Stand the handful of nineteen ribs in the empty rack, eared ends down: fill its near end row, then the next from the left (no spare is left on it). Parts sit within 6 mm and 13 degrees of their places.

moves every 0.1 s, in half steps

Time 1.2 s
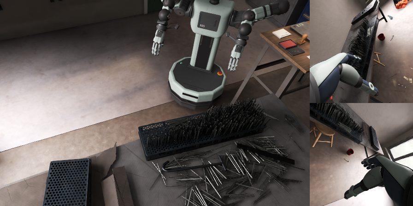C550 R515733558500600499464500407081t513490603i518589604m503590605r489590602e512666647 L621732529500600501535499594081t513510603i518411604m503411605r489410602e687670585

R500498502 L500498502
R500496502 L502496502
R500486502e500488498 L502486502e498488498
R502474502e500476496 L502474502e498476498
R502462502e500464496 L500462502e498464498
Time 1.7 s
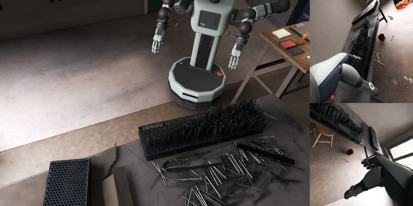C550 R515729558500600500464500407081t513490603i518589604m503590605r489590602e512663647 L621729529500600501535499594081t513510603i518411604m503411605r489410602e687668585

R502454502e502458498 L500454502e498458500
R500446500e504454498 L500446500e498454502
R502450502e502456498 L502450500e498456500
R502452502e500458498 L502452502e498456500
R500456502e498458498 L500458502e498458498
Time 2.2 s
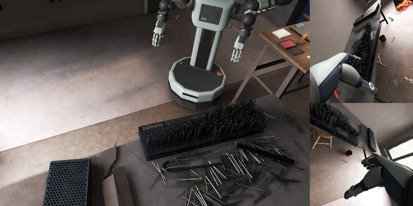C550 R515716558500600499464500407081t513490603i518589604m503590605r489590602e512652648 L621716529500600501535499594081t513510603i518411604m503411605r489410602e686656586

R500458502e500458496 L500458502e498458498
R502458502e500458496 L500458502e498458498
R502454502e500458498 L502454502e498456500
R502454502e500458498 L502454502e498456500
R500456502e500458498 L502456502e498458498
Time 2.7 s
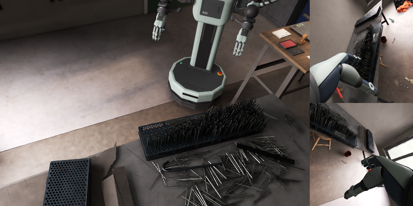C550 R515705558500600500464500407081t513490603i518589604m503590605r489590602e512641648 L621705529500600501535499594081t513510603i518411604m503411605r489410602e686645586

R500458500e500458496 L500458502e498458498
R500458500e500458496 L500460502e498458498
R502458502e500458496 L502458502e498458498
R502456502e500458498 L502454502e498458498
R502456502e500458498 L502454502e498458498
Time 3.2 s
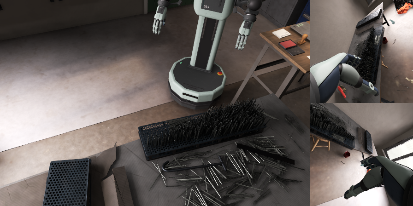C550 R515694558500600500464500407081t513490603i518589604m503590605r489590602e512629648 L621694529500600501535499594081t513510603i518411604m503411605r489410602e687634586

R502460502e498460496 L500460502e498460496
R500470502e497462494 L500472502e499462494
R500482502e496476496 L500484500e499476494
L502494500
hold
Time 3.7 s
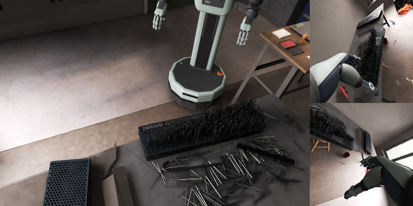C550 R515689558500600500464500407081t513490603i518589604m503590605r489590602e512622647 L621689529500600501535499594081t513510603i518411604m503411605r489410602e687626585

hold
hold
hold
B501499501
B503496505
B507490510
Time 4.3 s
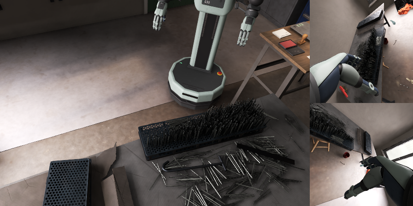C550 R515689557500600499465499406081t513490603i518589604m503590605r489590602e511622647 L621689529500600501534499594081t513510603i518411604m503411605r489410602e686627585

B512484516
B517478522
B522473528
B526468534
B529464539
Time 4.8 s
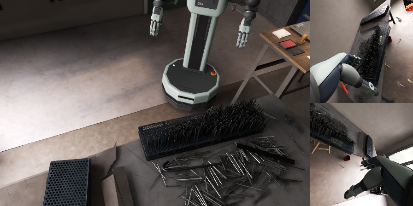C550 R509689542500600500474500403081t513490603i518589604m503590605r489590602e499622633 L618689524500600501525499597081t513510603i518411604m503411605r489410602e678627587

B532460543
B536456547
B540452551
B542449554
B544447557
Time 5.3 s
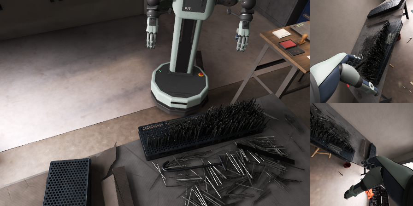C550 R504689514500600500492500400081t513490603i518589604m503590605r489590602e478622603 L614689516500600501507499600081t513510603i518411604m503411605r489410602e663627589

B546446559
B548444561
B549443562
B549442563
B548442562
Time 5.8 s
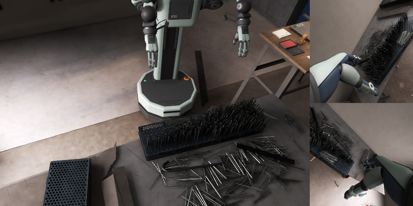C550 R505689478500600500514500401081t513490603i518589604m503590605r489590602e460622559 L612689505500600501484499599081t513510603i518411604m503411605r489410602e643627587

B548443562
B547445560
B546446559
B543448556
B541451553
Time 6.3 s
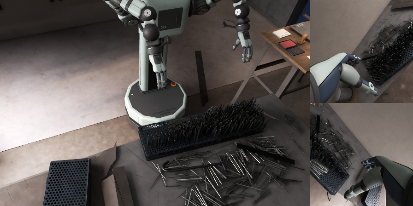C550 R513689445500600500535500406081t513490603i518589604m503590605r489590602e452622515 L612689494500600501464499593081t513510603i518411604m503411605r489410602e625627581

B538454549
B535457546
B531461542
B527466537
B523471531
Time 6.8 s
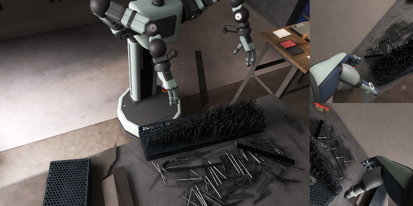C550 R523689423500600500549500413081t513490603i518589604m503590605r489590602e452622481 L613689487500600501450499587081t513510603i518411604m503411605r489410602e612626575

B520475525
B515481520
B510486514
B506492508
hold
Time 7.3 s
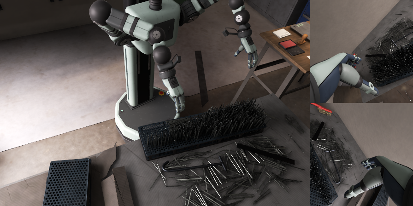C550 R528689416501600500554500416081t513490603i518589604m503590605r489590602e453622467 L614689484500600501445499584081t513510603i518411604m503411605r489410602e607626571

hold
hold
hold
hold
hold
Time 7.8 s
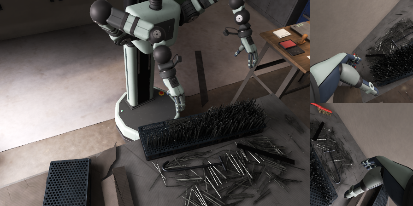C550 R528689416500600500554500416081t513490603i518589604m503590605r489590602e454622467 L614689484499600501445499584081t513510603i518411604m503411605r489410602e608626571

Rm500497500
Ri498500500m500480498r500487501
Ri496500500m501457483r500463494
Ri495500500m502452463r502447471
Rm501468462r502457456
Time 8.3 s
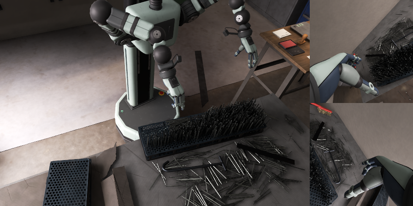C550 R528689416500600500554500416063t513490603i514589604m504542582r490544588e454622467 L614689484499600501445499584081t513510603i518411604m503411605r489410602e608626571

Rm501487475r502480462
Rr501495481
Rm500499495r500499494
Rt500501500i500499500r500500496
R493512509500502498500t500504501i500495501
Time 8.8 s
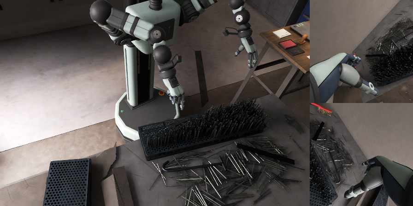C550 R528689416501600500554500416058t513490603i513586605m505537563r491534557e454622467 L614689484499600501445499584081t513510603i518411604m503411605r489410602e608626571

R488528519502504496500t500507501i500492498
R479548530505508494500t500508498i500497499
R474564540505510492500t500507498i500499498
R469576547505512490500t500506495i500498495
R469582549507514489500t500505497i500496497
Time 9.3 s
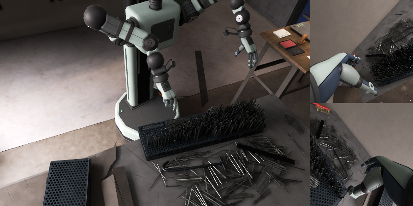C550 R522704425507600503546500411043t513501601i513577603m505537562r491534556e448626464 L614689484499600501445499584081t513510603i518411604m503411605r489410602e608627571

R467584551507514489500t500510501i500489500m500500499r500500498
R467584551507514491500t500500498i500500498m501500500r500500499
R469584551507512491500t500504499i500497500
R469586549507512489500t500512497i501489498m500500498r500500498e495546467
R472590541507512491500t500498498i500502497m500500501r500500501e500556462
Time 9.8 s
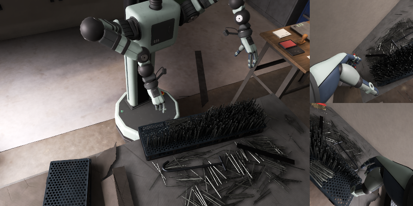C550 R515727438517598508535501406028t513511600i513568601m505537561r491534554e444635458 L614689484499600501445499584081t513510603i518411604m503411605r489410602e608626571

R477596532507512491500t500501500i500499500m499500500r501500500
R486598519505510492500t501505499i501495499m500500498r500500499
R491598507503508494500t500495498i500505498m500500501r500500501
R496588498503506494500t500499500i500500499m501500500r500500501
R501574492502504496500t500503500i500497499m500500499r500500499
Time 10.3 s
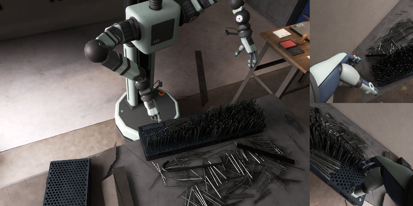C550 R512752440523597510528503404034t513507599i513571599m506537562r492534555e447652448 L614689484499600501445499584081t513510603i518411604m503411605r489410602e608627571

R501550492t499495499i499505499m500500501r500500501
R502528496500500498500
R502514498
R500508500t500497499
hold
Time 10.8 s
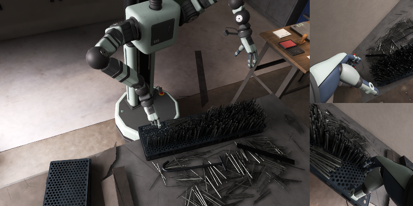C550 R512759439524597510528503404040t512503598i512576598m505536563r492534556e448659446 L614689484500600501445499584081t513510603i518411604m503411605r489410602e608627571

R500500502
hold
hold
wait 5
R507516513
R514534523
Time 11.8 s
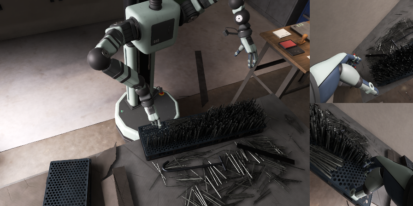C550 R513761441524597510528503404040t513503597i512576598m505537563r492534556e449660445 L614689484500600501445499584081t513510603i518411604m503411605r489410602e608627571

R521552532500502500500
R525556533
R521548528
R514534519e527538495
R505522513e512526497
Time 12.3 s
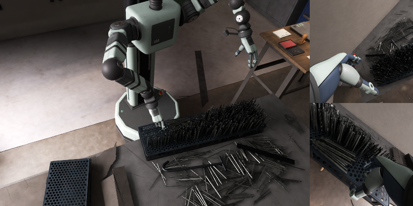C550 R519773447524597510527503404040t513503597i512576598m505537563r492534556e462670442 L614689484499600501445499584081t513510603i518411604m503411605r489410602e608626571

R501514506
R500510502
R500508500
hold
R498504502
hold
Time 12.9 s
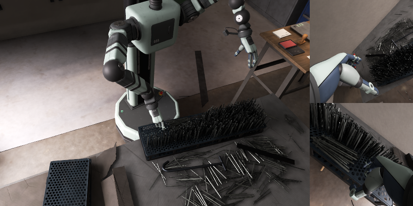C550 R519775447525596509527503404040t513503597i512575598m505537563r492534556e463673442 L614689484499600500445499584081t513510603i518411604m503411605r489410602e608627571

hold
Ri501501501
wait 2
R500490504
R501478506i500501501
R509474515
R517480528
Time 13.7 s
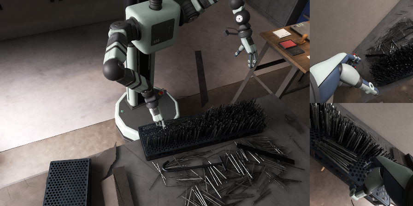C550 R520772449524596510527503404040t512503597i513576599m505537563r492534556e463671442 L614689484499600501445499584081t513510603i518411604m503411605r489410602e608627571

R530492547500502502500i500499500
R541500558
R541502554500502500500e593532515
R532504543500504500500e575534517
R516508526
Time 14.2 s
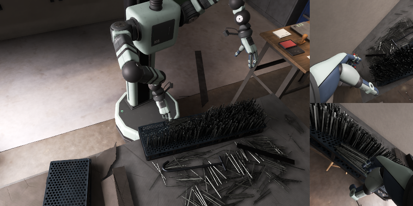C550 R529771461524596510525504403040t513503597i513575599m505537563r492534556e484676444 L614689484499600501445499584081t513510603i518411604m503411605r489410602e607627571

R505510513
hold
R498502502
hold
hold
hold
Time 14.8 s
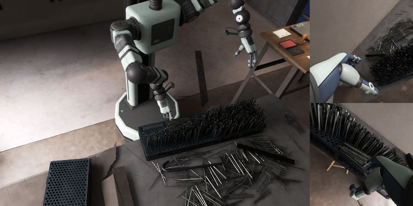C550 R530773463524597510525504403040t513503597i513575599m505537563r492534556e487678445 L614689484499600501445499584081t513510603i518411604m503411605r489410602e608627571

R500504502
R500508504
R498506504
R492504501
R488504501
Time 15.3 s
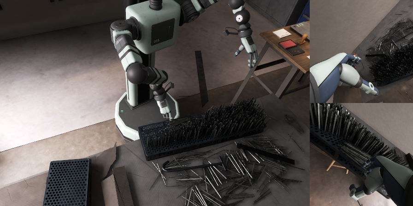C550 R529774462524597509525503403040t512503597i514575598m505537563r492534556e487679445 L614689484499600500445499584081t513510603i518411604m503411605r489410602e608626571

R486504499i499500500
R480502498
R474502495
R472502495502498500500i498501500
R474502495
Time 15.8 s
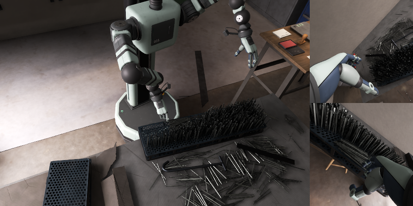C550 R524774461524597509526503403040t512503597i513575598m505537563r492534556e481677444 L614689484499600500445499584081t513510603i518411604m503411605r489410602e608627571

R476498496
R482494498t500501498i499498498
R486486497t500505494i500494494
R488480495500500498500t500508493i501491493
R489488489501502494500t501510495i502490496
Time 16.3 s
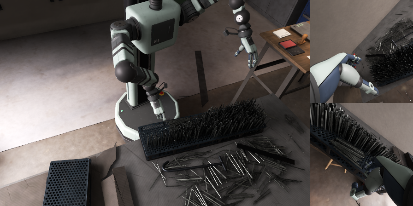C550 R521771459525596510526503403031t513509592i513568592m505537563r492534556e475674443 L614689484499600501445499584081t513510603i518411604m503411605r489410602e608627571

R488498481501504490500t501511498i501490499
R486506477501506486500t501511499i501489500
R486506475499506486500t501510500i501489500e462492498
R487504473499506486500t501507500i501495500e478494500
R489504473501506486500i501495500e486498501
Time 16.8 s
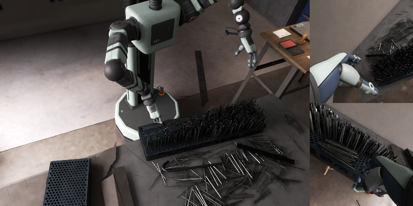C550 R517773452536593509521501402010t514523591i515555592m505537563r492534556e464672442 L614689484499600501445499584081t513510603i518411604m503411605r489410602e608626571

R490504477501506486500t501504500
R492504481499504490500t499497499i500497499r500500499
R495502489499502494500t500503497i501491496m500500498r500500498
R498498498500502496500t500499500i500499500m500500499r500500499
R500498502t501503501
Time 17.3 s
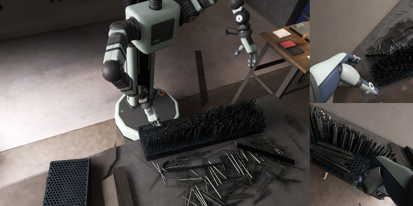C550 R516773449542591508518500402005t514525590i515549590m505536561r492534554e462673442 L614689484499600501445499584081t513510603i518411604m503411605r489410602e608626571

Rt500501500i500501500m500500501r500500501
Rt500507497i501494497m500500499r500500499
Rt500501500i500501500m500500501r500500501
Rt500500501
hold
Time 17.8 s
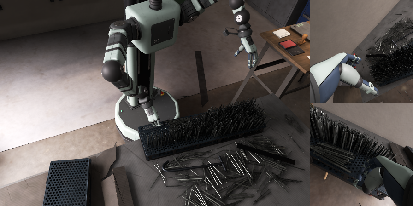C550 R516773449542591508518500402003t515528590i515551591m505536562r492534555e462673442 L614689484499600501445499584081t513510603i518411604m503411605r489410602e608626571

R500500502
R510502505
R519504508
R525504509
R525506509500498500500
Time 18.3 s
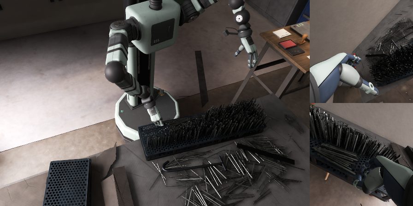C550 R520774450542590508518500402004t515527591i515552591m505536563r492534556e465674442 L614689484499600501445499584081t513510603i518411604m503411605r489410602e608626571

R523506508
R517506508
R512508505
R506508505
R502506502
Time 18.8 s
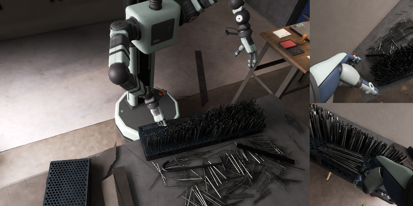C550 R524776452542591508519500402004t515527591i515552591m505536563r492534556e468677442 L614689484499600501445499584081t513510603i518411604m503411605r489410602e608626571

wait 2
Rt500502500i500499501
Rt500505500i500496501
Ri500495500
Rt500504500i500495500
Rt500503500i501495500
